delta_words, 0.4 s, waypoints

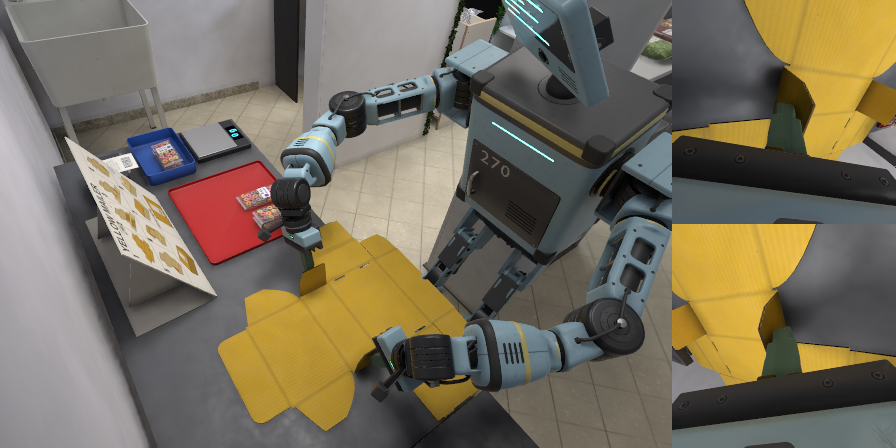R 6 824 623, 26 88 -38, -51 47 73, 0. L 158 821 399, -28 88 39, -50 -48 72, 0. Base. Camera 1734, 6 72 69, 100 -9 0

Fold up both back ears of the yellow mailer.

R right 32 down 18 near 44 tipaway 0 open 1 L left 30 down 17 away 45 B500500500
